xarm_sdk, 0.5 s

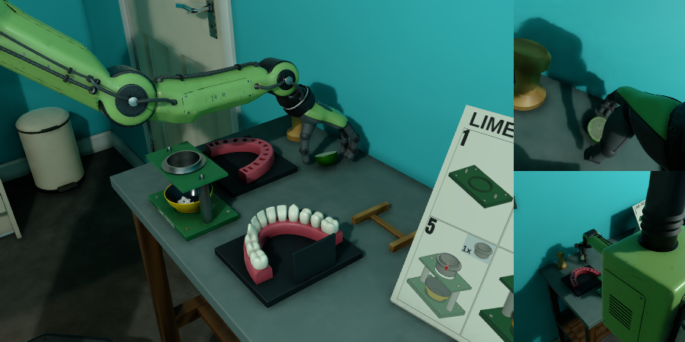R 695 -305 24, 0 0 -100, 94 -34 0, 72, tips 15 3 124, 21 90 125, 4 90 125, -13 91 122. Base. Camera 24 -1061 589, 47 72 -51, 81 -58 -7
arm.set_servo_cartesian([695.0, -304.6, 24.4, -179.9, 0.0, 70.1])
arm.set_gripper_position(633)
arm.move_thumb(15.2, 3.4, 124.2)
arm.move_index(21.1, 89.8, 125.3)
arm.move_middle(4.1, 90.0, 125.0)
arm.move_ring(-12.6, 90.5, 121.6)
base.move(0.0, 0.0, 0.0)

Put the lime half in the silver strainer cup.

arm.set_servo_cartesian([694.5, -304.4, 21.4, -179.9, 0.0, 70.1])
arm.set_gripper_position(534)
arm.move_thumb(15.2, 9.4, 124.2)
arm.move_index(21.1, 83.8, 125.3)
arm.move_middle(4.1, 85.0, 125.0)
arm.move_ring(-12.6, 85.5, 121.6)
